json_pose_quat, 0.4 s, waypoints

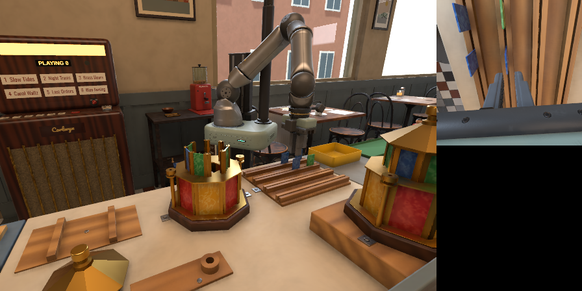R 276 372 89, 1 -1 -100, 58 81 0, 16. Base. Camera 1059 485 362, -84 -45 -32, -46 89 -2
{"arm": {"position": [0.276, 0.372, 0.089], "rotation": [0.004, 0.305, 0.952, -0.003], "gripper": 0.016}, "base": [0.000, 0.000, 0.000]}

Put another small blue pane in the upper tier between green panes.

{"arm": {"position": [0.263, 0.378, 0.058], "rotation": [0.002, 0.307, 0.952, -0.001]}, "base": [0.000, 0.000, -0.001]}
